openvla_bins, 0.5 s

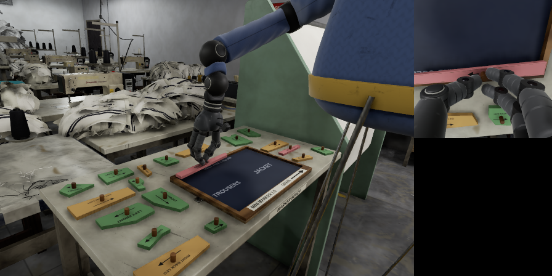R -14 68 917, -17 92 36, -74 12 -66, 1, tips 0 -13 176, 15 14 178, -15 8 177. Base. Camera 427, 5 -94 -33

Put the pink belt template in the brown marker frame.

126 137 132 128 128 128 0 128 128 128 128 128 128 128 128 128 128 128 128
